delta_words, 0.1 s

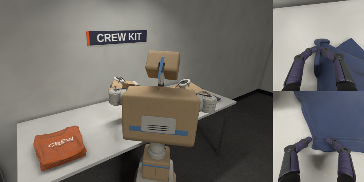R 136 814 1316, -20 88 42, 90 0 44, 39, tips 0 -28 146, 0 28 147. L -86 773 1567, -31 75 59, 88 0 47, 0, tips 0 8 146, 0 -9 147. Base. Camera 1633, 0 37 93, 100 -1 0

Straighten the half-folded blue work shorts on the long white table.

R down 2 open 1t500500500i500500500 L right 0 close 1t500485493i500521489 B500500500
